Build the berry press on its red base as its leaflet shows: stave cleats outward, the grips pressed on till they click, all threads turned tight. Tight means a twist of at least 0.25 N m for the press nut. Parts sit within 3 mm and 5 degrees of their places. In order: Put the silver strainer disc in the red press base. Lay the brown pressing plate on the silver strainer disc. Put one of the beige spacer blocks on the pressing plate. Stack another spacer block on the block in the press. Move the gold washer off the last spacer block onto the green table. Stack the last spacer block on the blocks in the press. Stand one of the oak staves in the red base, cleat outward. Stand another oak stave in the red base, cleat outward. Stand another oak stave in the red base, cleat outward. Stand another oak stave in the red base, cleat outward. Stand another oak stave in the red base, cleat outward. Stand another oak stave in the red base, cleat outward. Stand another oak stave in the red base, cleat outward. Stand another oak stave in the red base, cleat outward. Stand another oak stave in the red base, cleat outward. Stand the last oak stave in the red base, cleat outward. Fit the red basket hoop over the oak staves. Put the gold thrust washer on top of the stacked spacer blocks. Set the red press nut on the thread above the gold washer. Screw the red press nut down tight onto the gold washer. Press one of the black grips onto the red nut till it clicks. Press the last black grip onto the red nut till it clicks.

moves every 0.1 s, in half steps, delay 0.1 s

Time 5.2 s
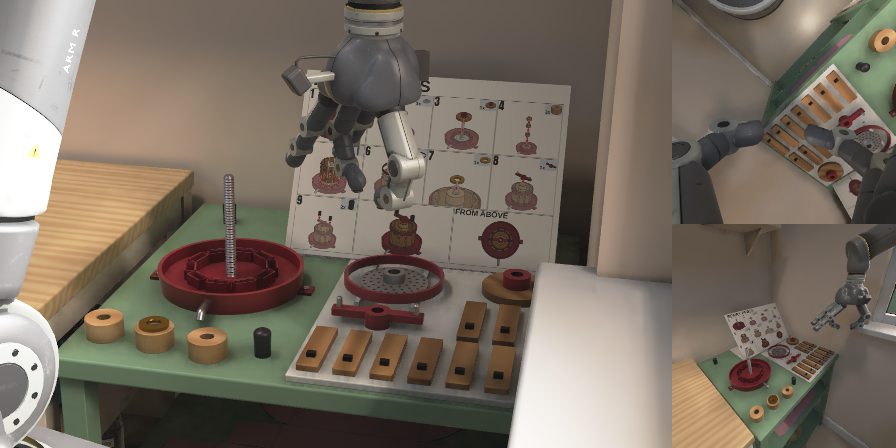C522 R505606527500600500456500590040t500467658i530625657m500531660r470625657e447511452

hold
B500500502
B500500510
B500500522
B500500535
R497500501 B500500546
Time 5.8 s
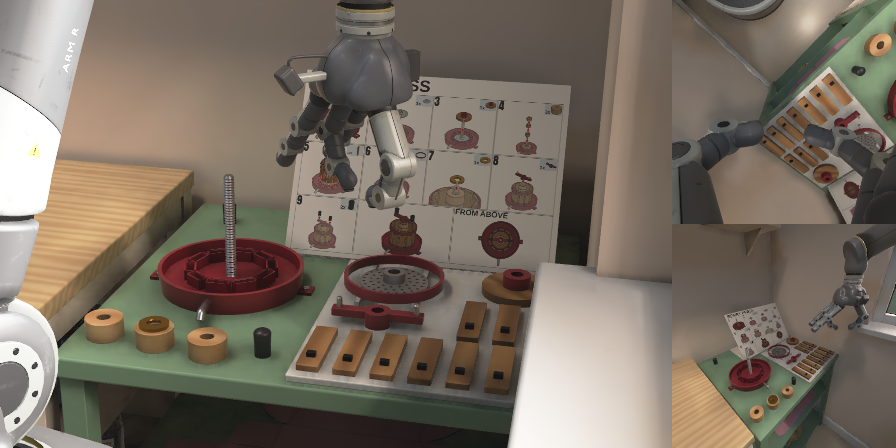C522 R500607531500600500452500588040t500467658i530625657m500531660r470625657e445511454

B500500555
R497500501 B500500563
B500500569
R499500502 B500500573
B500500576
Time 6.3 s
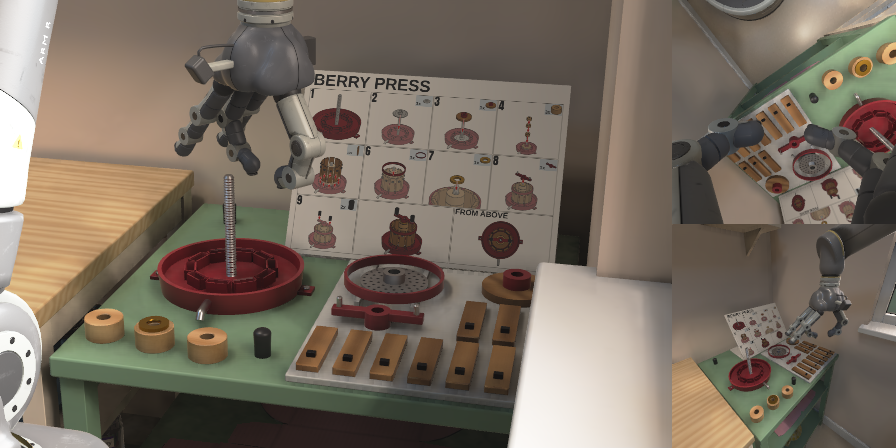C522 R470607547500600500433500574040t500467658i530625657m500531660r470625657e434511459

B500500576
B500500573
B500500569
B500500564
B500500556
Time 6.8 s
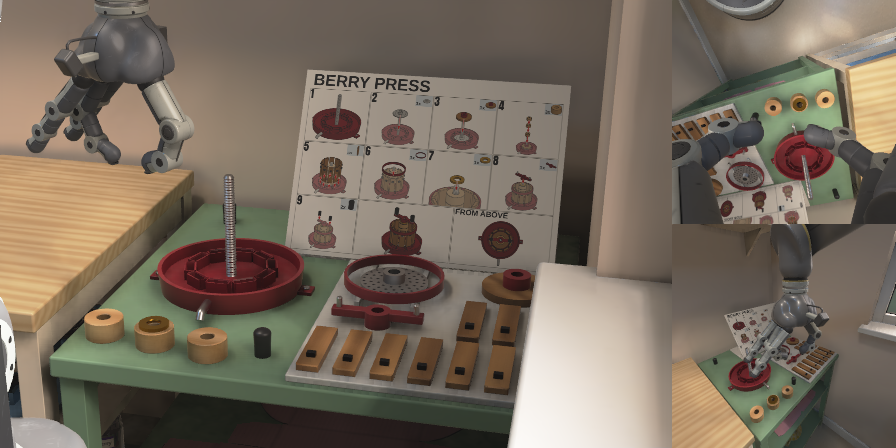C522 R430607557500600500415500553040t500467658i530625657m500531660r470625657e420511462

B500500546
R503500499 B500500535
B500500524
R503500499 B500500511
R503500499 B504500498
